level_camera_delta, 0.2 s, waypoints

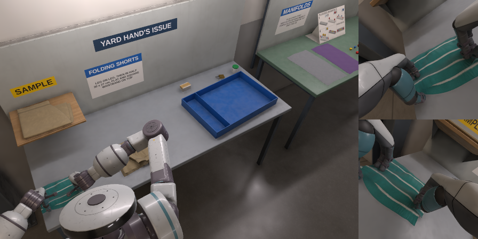R -568 1487 813, -4 100 0, -66 -3 75, 0, tips 20 55 153, 30 64 155, 5 58 153. L -722 1483 705, 5 100 -7, 57 -9 -82, 55, tips 21 -20 153, 30 -96 155, 5 -96 155. Base. Camera 2328, 2 73 68, 100 -2 0

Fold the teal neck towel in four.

R493500501500497500500t506533484i498475488m502492495 L496501497500498500501t500500500i500500500m500499501 B500500500
